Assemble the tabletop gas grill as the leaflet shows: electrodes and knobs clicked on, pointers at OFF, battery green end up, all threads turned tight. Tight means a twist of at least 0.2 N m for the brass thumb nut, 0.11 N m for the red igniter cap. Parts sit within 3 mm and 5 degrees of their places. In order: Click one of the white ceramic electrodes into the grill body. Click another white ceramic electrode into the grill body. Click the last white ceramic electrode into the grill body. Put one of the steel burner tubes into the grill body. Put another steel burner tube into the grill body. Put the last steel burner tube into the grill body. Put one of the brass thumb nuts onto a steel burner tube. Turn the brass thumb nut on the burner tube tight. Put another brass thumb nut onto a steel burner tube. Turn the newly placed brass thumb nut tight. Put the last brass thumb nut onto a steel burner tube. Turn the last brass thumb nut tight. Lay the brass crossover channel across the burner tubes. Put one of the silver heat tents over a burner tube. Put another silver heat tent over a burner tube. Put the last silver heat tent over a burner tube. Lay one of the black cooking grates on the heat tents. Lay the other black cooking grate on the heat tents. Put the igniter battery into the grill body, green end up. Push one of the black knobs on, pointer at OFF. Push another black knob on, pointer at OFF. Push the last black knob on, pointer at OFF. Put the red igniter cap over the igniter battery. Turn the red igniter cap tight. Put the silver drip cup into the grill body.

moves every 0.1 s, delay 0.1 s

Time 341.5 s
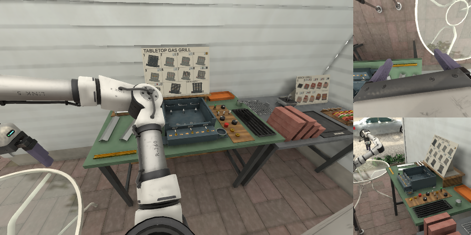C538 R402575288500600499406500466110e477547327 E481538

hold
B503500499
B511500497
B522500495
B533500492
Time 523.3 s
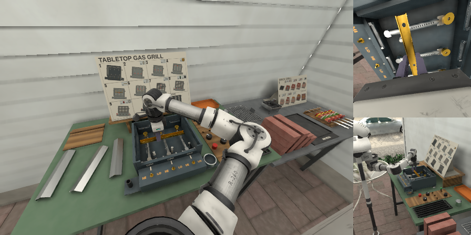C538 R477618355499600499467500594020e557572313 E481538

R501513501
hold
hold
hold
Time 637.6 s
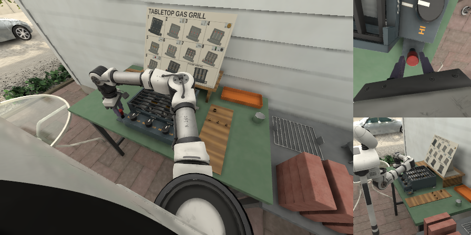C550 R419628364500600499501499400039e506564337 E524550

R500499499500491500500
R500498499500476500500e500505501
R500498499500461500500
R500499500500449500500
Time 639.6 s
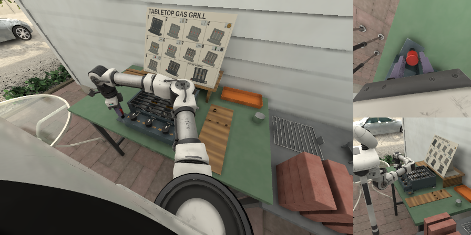C550 R419627364500600499461501592039e506571338 E524550

hold
hold
hold
hold
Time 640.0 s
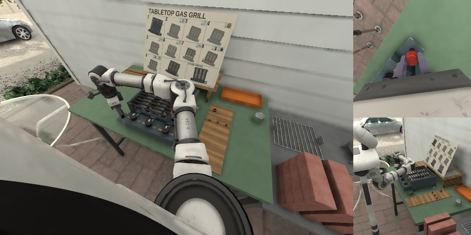C550 R419627364500600500449500586029e506571338 E524550

R500501500500509500500
R500501500500524500500
R500501500500539500500
R500501500500552500500
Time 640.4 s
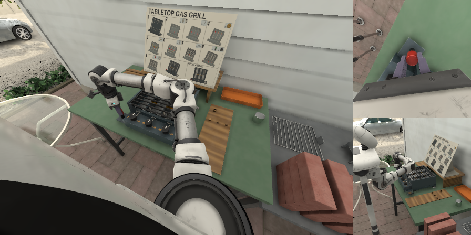C550 R419627364500600499463500593029e506571338 E524550

R500501500500559500500
R500501500500561500500
R500501500500561500500
R500501500500561500500
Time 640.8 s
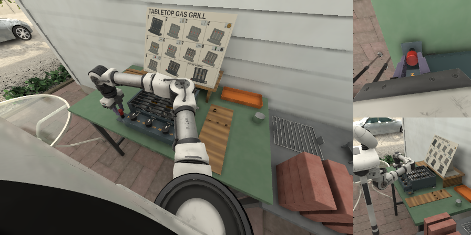C550 R419627364500600499541501591029e506570338 E524550

R500501500500561500500
R500501500500561500500e500500500
R500501500500562500500
R500501500500562500500
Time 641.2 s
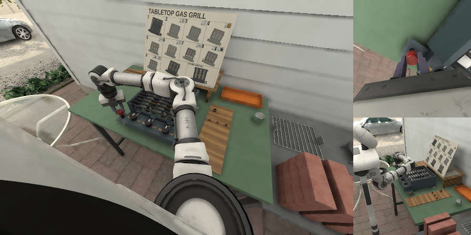C550 R419627364500600499596500527029e506569338 E524550

R500501500500561500500
R500501500500561500500
R500501500500561500500
R500501500500562500500
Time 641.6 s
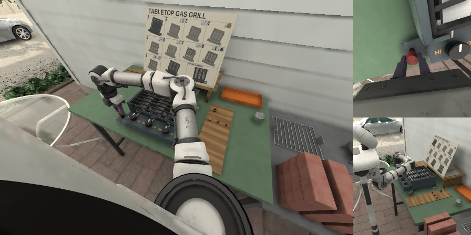C550 R419627364500600499582500442029e506567338 E524550

R500501500500557500500
R500501500500548500500
R500501500500533499500
R500501500500516499500
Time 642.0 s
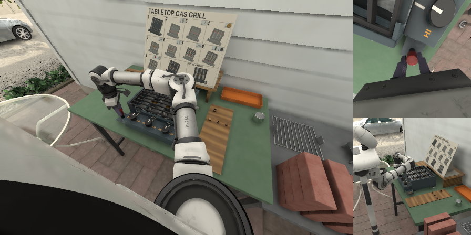C550 R419627364500600499515499401029e506565337 E524550

hold
hold
R500501500500499500510
hold
hold
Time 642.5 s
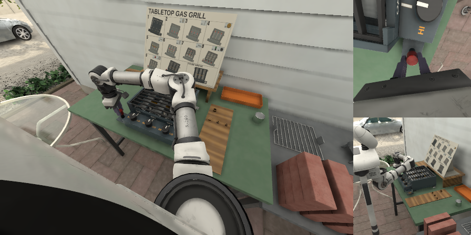C550 R419627364500600499501499400029e506564337 E524550

hold
hold
hold
R500500500500497500500
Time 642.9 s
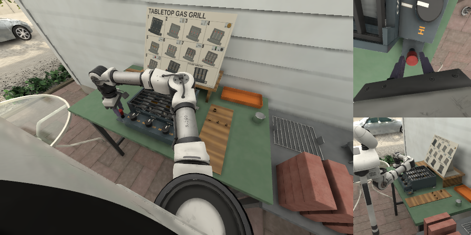C550 R419627364500600499501499400039e506564337 E524550

R500500500500485500500
R500500500500469500500
R500499500500454500500
R500499500500444500500
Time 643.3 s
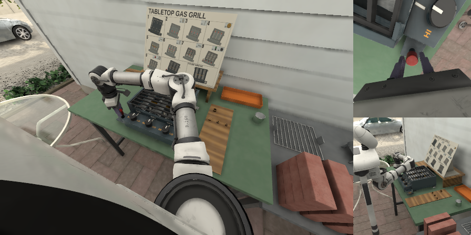C550 R419627364500600499531499405039e506565337 E524550

R500500500500440500500e501508501
R500501500500439500500
R500500500500439500500
R500500500500438500500
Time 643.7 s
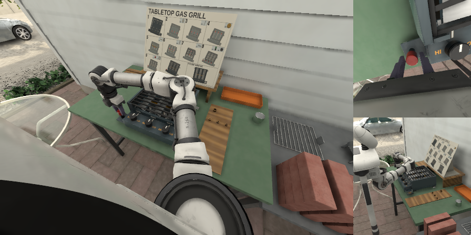C550 R419627364500600499592500462039e506568338 E524550

R500500500500438500500
R500500500500439500500
R500500500500439500500
R500500500500439500500
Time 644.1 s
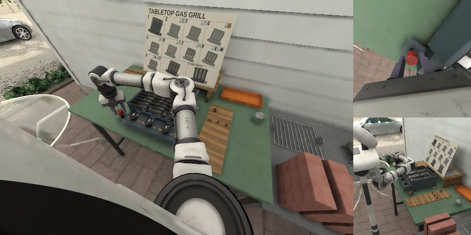C550 R419627364500600499588500548039e506569338 E524550

R500500500500439500500
R500500500500439500500
R500500500500438500500
R500500500500440500500
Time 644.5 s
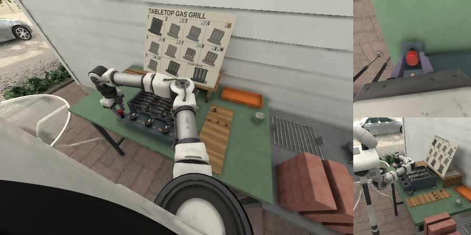C550 R419627364500600500519500598039e506570338 E524550

R500500500500448500500e498506501
R500500500500459500462
R500500500500476500500
R500500500500491500500
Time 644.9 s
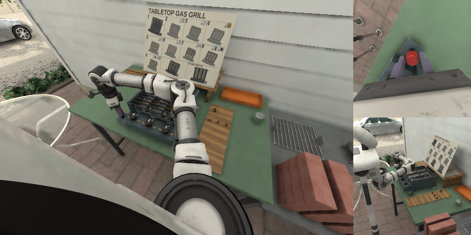C550 R419627364500600500452500588039e506572338 E524550

hold
hold
hold
R500500500500502500500
R500501500500515500500
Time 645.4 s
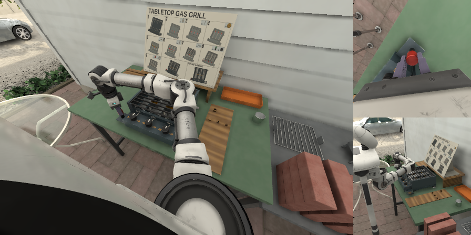C550 R419627364500600500450500586029e506572338 E524550

R500501500500532500500
R500501500500547500500
R500501500500556500500
R500501500500560500500
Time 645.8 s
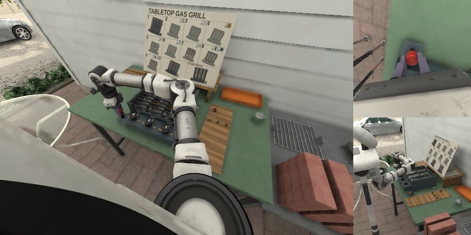C550 R419627364500600500498500600029e506571338 E524550

R500501500500561500500
R500501500500561500500
R500501500500562500500
R500501500500562500500
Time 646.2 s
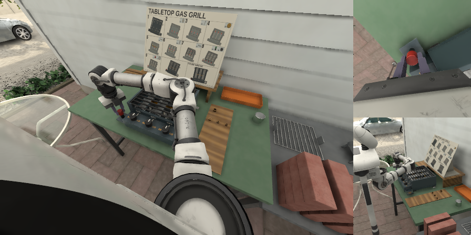C550 R419627364500600499576500565029e506569338 E524550

R500501500500561500500
R500501500500561500500e500499500
R500501500500561500500
R500501500500562500500
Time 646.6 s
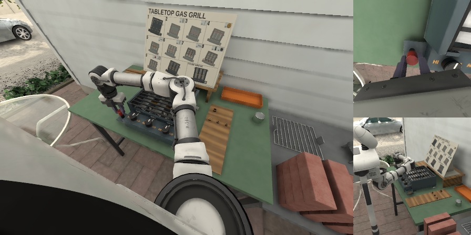C550 R419627364500600499598500482029e506568338 E524550

R500501500501560500500
R500501500501552500500
R500501500500542500500
R500501500500525500500
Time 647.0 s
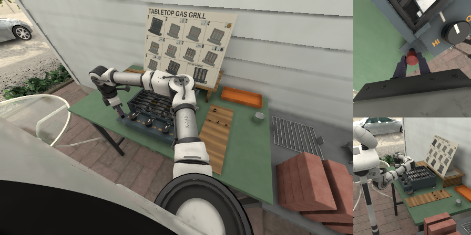C550 R419627364500600499556499417029e506567337 E524550

R500501500500511500500
hold
hold
R501501500500501500510
hold
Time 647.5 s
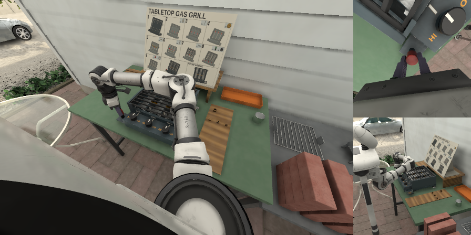C550 R419627364500600499544499410029e506566337 E524550

hold
hold
hold
hold
hold
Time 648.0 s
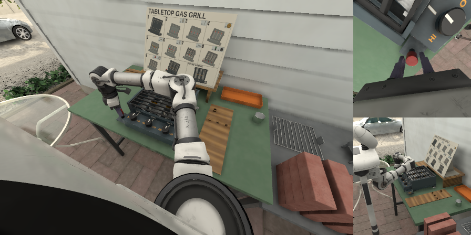C550 R419628364500600499543499410039e506566337 E524550

R499490500
R501480500
R506469500
R514464500
